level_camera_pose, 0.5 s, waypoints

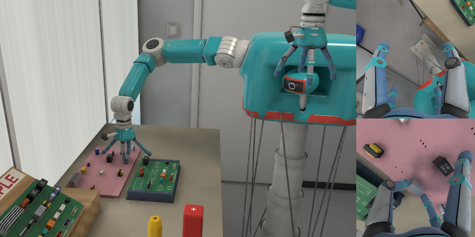R -197 620 1209, 3 100 0, 10 0 100, 34, tips 0 -24 123, 94 0 110, 0 24 123, -94 0 110. L 349 209 905, 0 100 0, -98 0 19, 126, tips 0 73 123, 73 0 123, 0 -73 123, -73 0 123. Base. Camera 1512, 1 35 94, 100 -2 0
R451655552503600500510500600034t500500500i500500500m500500500r500500500 L587552476500600500402500519126t500500500i500500500m500500500r500500500 B500500500

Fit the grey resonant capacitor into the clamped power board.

R451655552503600500510500600018t500503499i498500502m500496499r502500501
